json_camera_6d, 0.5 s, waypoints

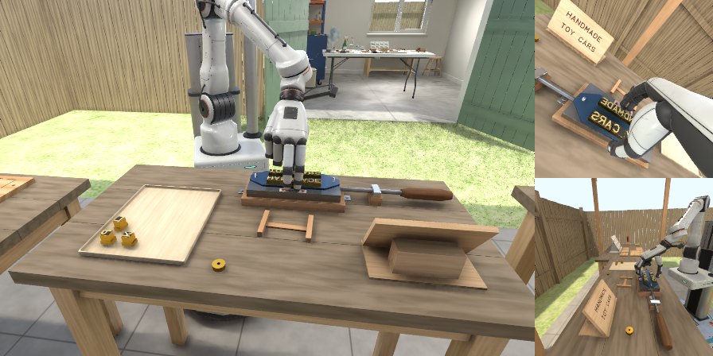R 72 -9 815, -2 89 45, -14 44 -89, 89, tips 21 11 177, 34 121 178, 9 122 178, -14 58 86, -31 56 78. Base. Camera 1294, -1 -88 -47
{"arm": {"position": [0.072, -0.009, 0.815], "rotation": [0.990, 0.078, -0.116, -0.138, 0.443, -0.886], "gripper": 0.089, "thumb": [0.021, 0.011, 0.177], "index": [0.034, 0.121, 0.178], "middle": [0.009, 0.122, 0.178], "ring": [-0.014, 0.058, 0.086], "little": [-0.031, 0.056, 0.078]}, "base": [0.000, 0.000, 0.000]}

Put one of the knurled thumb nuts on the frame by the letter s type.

{"arm": {"position": [0.072, -0.049, 0.794], "rotation": [0.990, 0.078, -0.116, -0.139, 0.443, -0.886], "gripper": 0.090, "thumb": [0.022, 0.010, 0.177], "index": [0.034, 0.122, 0.178], "middle": [0.009, 0.122, 0.178], "ring": [-0.014, 0.056, 0.093], "little": [-0.030, 0.055, 0.084]}, "base": [0.000, 0.000, 0.000]}
